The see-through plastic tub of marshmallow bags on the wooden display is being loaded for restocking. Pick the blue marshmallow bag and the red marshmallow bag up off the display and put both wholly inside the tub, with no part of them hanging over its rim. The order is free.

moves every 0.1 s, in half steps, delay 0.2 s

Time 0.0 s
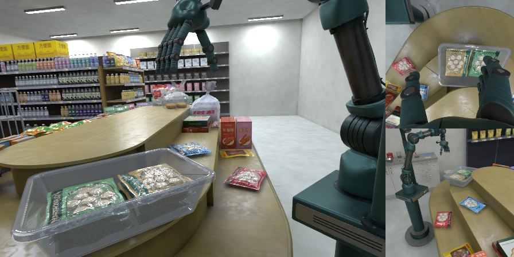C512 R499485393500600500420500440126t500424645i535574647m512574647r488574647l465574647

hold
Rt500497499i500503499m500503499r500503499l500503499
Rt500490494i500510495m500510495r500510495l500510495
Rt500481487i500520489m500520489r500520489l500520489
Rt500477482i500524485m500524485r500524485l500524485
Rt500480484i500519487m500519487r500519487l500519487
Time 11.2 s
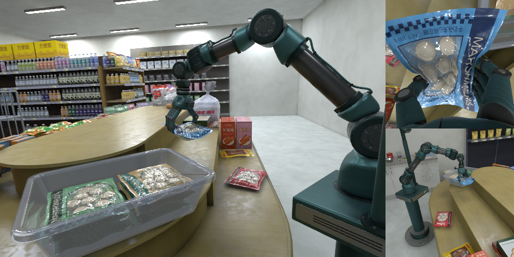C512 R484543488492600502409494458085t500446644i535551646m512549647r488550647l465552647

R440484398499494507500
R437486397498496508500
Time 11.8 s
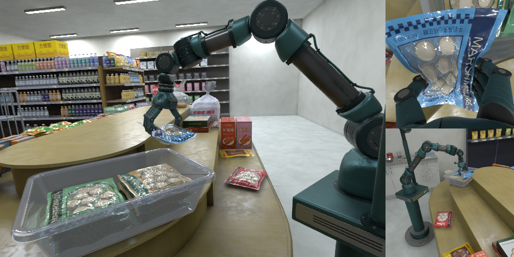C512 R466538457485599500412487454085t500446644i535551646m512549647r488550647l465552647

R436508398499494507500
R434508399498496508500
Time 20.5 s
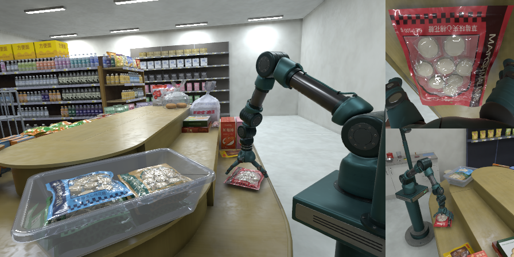C512 R567623532500600500412500548126t500398625i535601630m512601629r488603629l465601630

hold
hold
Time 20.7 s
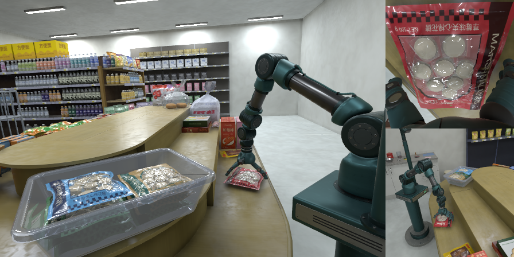C512 R567624532500600500412500547126t500398625i535601630m512601629r488603629l465601630

R500502500
R500508500
R499512498
R499512498
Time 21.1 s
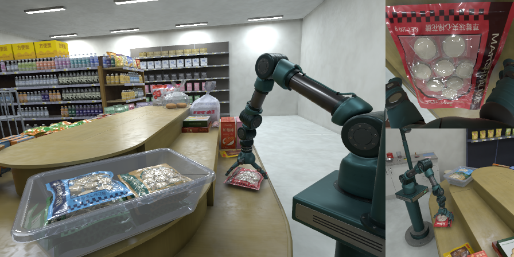C512 R567624532500600500412500547126t500398625i535601630m512601629r488603629l465601630

R499512498
R499512498
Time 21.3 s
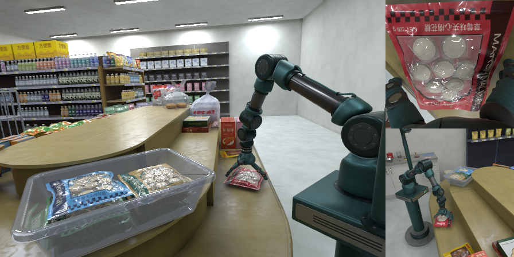C512 R567625532500600500412500547126t500398625i535601630m512601629r488603629l465601630

R499512498
R500512500
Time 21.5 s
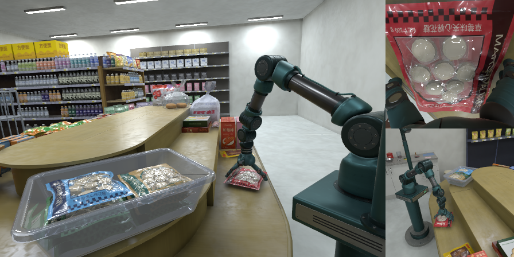C512 R567627532500600500412500547126t500398625i535601630m512601629r488603629l465601630

R500512500
R500512500
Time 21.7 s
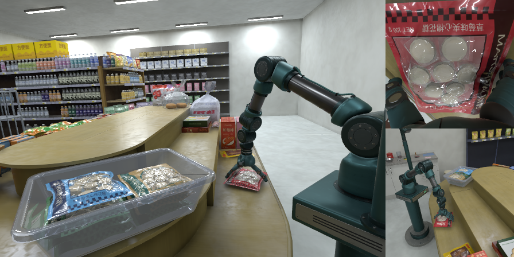C512 R566628532500600500412500547126t500398625i535601630m512601629r488603629l465601630

R500512500
R500512500
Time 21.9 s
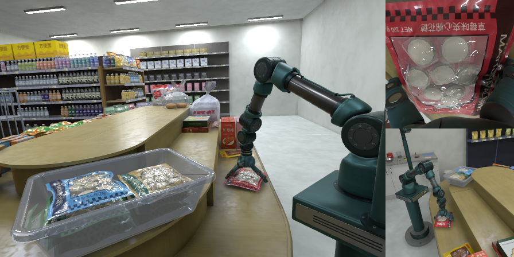C512 R566629532500600500412500547126t500398625i535601630m512601629r488603629l465601630

R500498500m500501499l500502499
Ri500502499
